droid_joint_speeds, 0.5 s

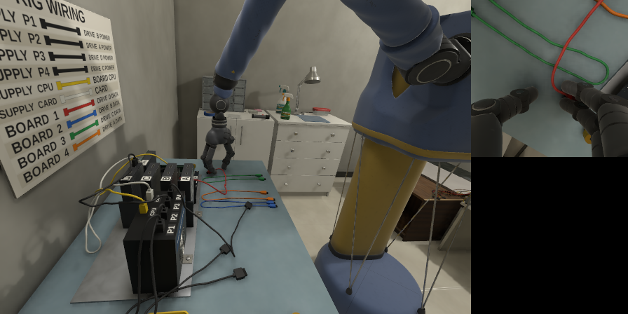R joints 144 58 88 108 39 13 154, -9 -892 825, 2 2 -100, 57 -82 -1, 34, tips 0 -29 176, 15 28 178, -15 27 178. Torso joints 685. Base. Camera 788 -901 1231, -91 9 -41, 7 100 7

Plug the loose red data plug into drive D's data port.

[0.08, 0.11, -0.10, -0.19, 0.19, 0.28, 0.06, 0.77, 0.000, 0.000, 0.000, 0.000, 0.000, 0.000, 0.000, 0.000, 0.000, 0.000, 0.000, 0.000, 0.002]
